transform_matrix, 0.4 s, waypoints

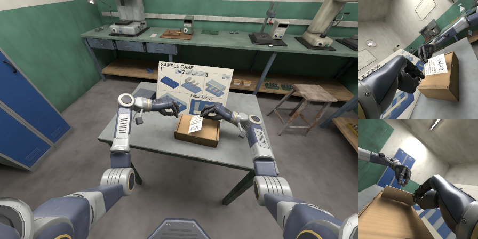R 600 -102 113, 19 85 -49, 24 45 86, 0, tips 16 41 124, 23 49 125, 6 50 125, -10 43 56, -22 42 51. L 584 35 128, 16 -55 -82, -24 79 -57, 0, tips 9 -46 117, 25 -45 124, 1 -51 127, -10 -43 56, -22 -42 51. Base. Camera 114 2 593, 68 2 -73, 3 -100 0
right matrix: -0.953 0.236 0.190 0.600 0.280 0.448 0.849 -0.102 0.115 0.863 -0.493 0.113; gripper: 0.000; thumb: 0.016 0.041 0.124; index: 0.023 0.049 0.125; middle: 0.006 0.050 0.125; ring: -0.010 0.043 0.056; little: -0.022 0.042 0.051
left matrix: -0.958 -0.237 0.164 0.584 -0.288 0.786 -0.546 0.035 0.001 -0.571 -0.821 0.128; gripper: 0.000; thumb: 0.009 -0.046 0.117; index: 0.025 -0.045 0.124; middle: 0.001 -0.051 0.127; ring: -0.010 -0.043 0.056; little: -0.022 -0.042 0.051
base: 0.000 0.000 0.000

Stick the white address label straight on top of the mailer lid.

right matrix: -0.967 0.188 0.173 0.599 0.245 0.501 0.830 -0.109 0.069 0.845 -0.531 0.101; thumb: 0.022 0.083 0.097; index: 0.017 0.027 0.113; middle: 0.004 0.029 0.111; ring: -0.011 0.042 0.056; little: -0.021 0.042 0.051
left matrix: -0.958 -0.237 0.164 0.584 -0.288 0.786 -0.546 0.035 0.001 -0.570 -0.821 0.128; thumb: 0.014 -0.064 0.109; index: 0.021 -0.038 0.120; middle: 0.003 -0.037 0.118; ring: -0.010 -0.042 0.059; little: -0.021 -0.040 0.053
